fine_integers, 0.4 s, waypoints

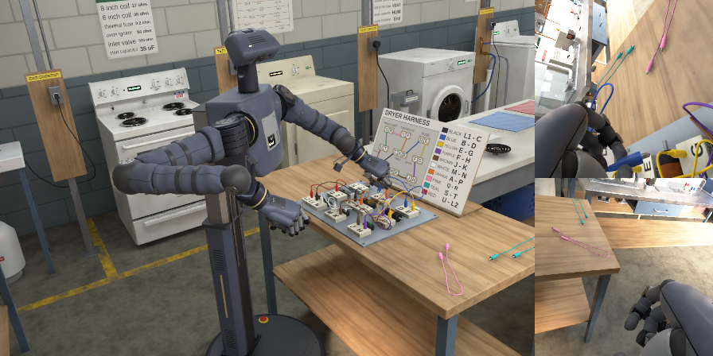R 319 -431 273, -5 33 -94, 98 17 1, 13, tips 17 27 106, 17 67 108, 6 44 74, -10 40 66, -22 39 60. L 474 156 147, 18 38 -91, -93 36 -3, 0, tips 18 -36 106, 19 -56 108, 7 -45 63, -10 -43 56, -22 -42 51. Base. Camera 692 -1434 865, -36 85 -38, 93 35 -8
31939,-43140,27250,-18395,-21926,-3270,1323,1718,2715,10628,1733,6701,10766,618,4375,7370,-961,3996,6577,-2162,3943,5964,47385,15584,14715,-15623,22640,3017,0,1795,-3556,10571,1885,-5606,10767,659,-4470,6261,-1037,-4266,5602,-2184,-4186,5104,0,0,0

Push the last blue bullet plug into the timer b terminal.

31953,-43129,27247,-18401,-21930,-3271,1346,1644,2723,10649,1753,6674,10721,616,4399,7367,-961,3997,6582,-2128,3949,5904,42732,22573,13378,-14609,18458,6371,0,2078,-5609,9175,2373,-3601,9266,658,-4490,6326,-1059,-4297,5580,-2109,-4099,5154,13,0,0
